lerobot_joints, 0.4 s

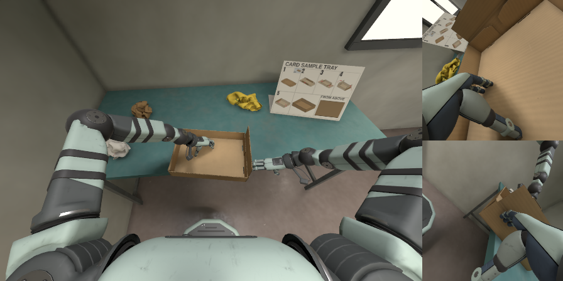R joints 116 48 1 104 -23 -33 -116, 384 -245 828, 2 22 -98, 7 97 22, 81, tips 12 -32 89, 18 110 89, 4 112 90, -11 111 87. L joints 98 21 42 90 6 -2 -80, 515 35 811, 1 -2 -100, -46 89 -3, 81, tips 16 13 103, 17 -87 105, 4 -95 104, -10 -90 103. Torso joints 742. Base. Head 0 55. Camera 121 -3 1464, 57 0 -82, 0 -100 0
{"right_j1.pos": 116.2, "right_j2.pos": 47.5, "right_j3.pos": 1.4, "right_j4.pos": 103.7, "right_j5.pos": -22.9, "right_j6.pos": -33.5, "right_j7.pos": -116.2, "right_grip.pos": 100, "right_thumb_x.pos": 12.3, "right_thumb_y.pos": -31.6, "right_thumb_z.pos": 88.8, "right_index_x.pos": 18.0, "right_index_y.pos": 110.2, "right_index_z.pos": 89.3, "right_middle_x.pos": 3.9, "right_middle_y.pos": 111.8, "right_middle_z.pos": 89.8, "right_ring_x.pos": -10.5, "right_ring_y.pos": 111.2, "right_ring_z.pos": 87.4, "left_j1.pos": 98.1, "left_j2.pos": 20.6, "left_j3.pos": 41.8, "left_j4.pos": 89.6, "left_j5.pos": 6.3, "left_j6.pos": -2.2, "left_j7.pos": -80.2, "left_grip.pos": 100, "left_thumb_x.pos": 16.5, "left_thumb_y.pos": 13.0, "left_thumb_z.pos": 102.5, "left_index_x.pos": 17.5, "left_index_y.pos": -87.4, "left_index_z.pos": 104.8, "left_middle_x.pos": 4.5, "left_middle_y.pos": -94.7, "left_middle_z.pos": 103.6, "left_ring_x.pos": -10.2, "left_ring_y.pos": -89.9, "left_ring_z.pos": 102.5, "t1.pos": 741.6, "forward.pos": 0.0, "left.pos": 0.0, "turn_left.pos": 0.0, "pan.pos": 0.0, "tilt.pos": 54.9}

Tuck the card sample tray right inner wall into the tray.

{"right_j1.pos": 116.0, "right_j2.pos": 46.9, "right_j3.pos": 2.0, "right_j4.pos": 103.0, "right_j5.pos": -22.6, "right_j6.pos": -33.8, "right_j7.pos": -115.4, "right_grip.pos": 100, "right_thumb_x.pos": 12.7, "right_thumb_y.pos": -32.5, "right_thumb_z.pos": 88.2, "right_index_x.pos": 18.0, "right_index_y.pos": 110.7, "right_index_z.pos": 89.5, "right_middle_x.pos": 1.4, "right_middle_y.pos": 113.3, "right_middle_z.pos": 89.8, "right_ring_x.pos": -10.9, "right_ring_y.pos": 110.7, "right_ring_z.pos": 88.1, "left_j1.pos": 96.6, "left_j2.pos": 20.2, "left_j3.pos": 41.1, "left_j4.pos": 88.0, "left_j5.pos": 6.4, "left_j6.pos": -2.7, "left_j7.pos": -80.7, "left_grip.pos": 95, "left_thumb_x.pos": 12.5, "left_thumb_y.pos": 4.9, "left_thumb_z.pos": 104.5, "left_index_x.pos": 17.5, "left_index_y.pos": -86.4, "left_index_z.pos": 104.8, "left_middle_x.pos": 3.5, "left_middle_y.pos": -87.8, "left_middle_z.pos": 105.5, "left_ring_x.pos": -10.2, "left_ring_y.pos": -89.9, "left_ring_z.pos": 102.5, "t1.pos": 740.6, "forward.pos": 0.1, "left.pos": -0.1, "turn_left.pos": 0.0, "pan.pos": 0.0, "tilt.pos": 54.9}
